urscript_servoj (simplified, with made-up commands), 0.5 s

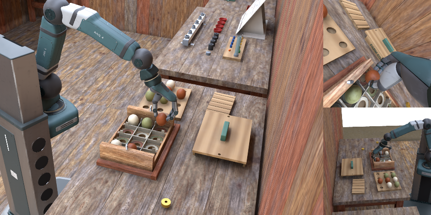R joints 71 8 108 33 -15, 228 -481 92, -18 4 -98, 50 -86 -12, 32, tips 15 24 124, 21 71 125, 4 70 126. Torso joints 469. Base. Camera -700 -1158 858, 68 50 -54, 62 -78 6
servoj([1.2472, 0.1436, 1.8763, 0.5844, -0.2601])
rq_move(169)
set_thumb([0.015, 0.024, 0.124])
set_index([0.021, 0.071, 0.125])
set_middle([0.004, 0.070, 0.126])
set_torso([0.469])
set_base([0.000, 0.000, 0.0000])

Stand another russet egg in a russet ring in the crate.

servoj([1.2513, 0.1666, 1.9152, 0.5185, -0.2618])
rq_move(208)
set_thumb([0.015, 0.035, 0.122])
set_index([0.021, 0.064, 0.124])
set_middle([0.004, 0.066, 0.124])
set_base([0.000, 0.000, 0.0001])
